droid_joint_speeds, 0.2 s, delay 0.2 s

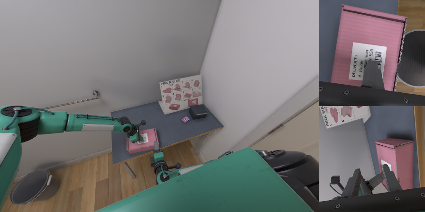R joints 13 31 -81 125 -53 -93 -5, 393 -97 930, 93 -11 -34, -33 4 -94, 44. L joints 85 15 -126 93 91 -35 -22, 508 -24 858, -5 -34 -94, -99 13 0, 0. Torso joints 764. Base. Camera 129 -27 1557, 66 -23 -72, -33 -94 0

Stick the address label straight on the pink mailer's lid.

[0.00, 0.00, 0.00, -0.01, -0.01, 0.00, 0.01, 0.60, 0.27, 0.43, 0.01, 0.37, 0.18, -0.12, -0.28, 0.73, 0.003, 0.000, 0.000, 0.00]
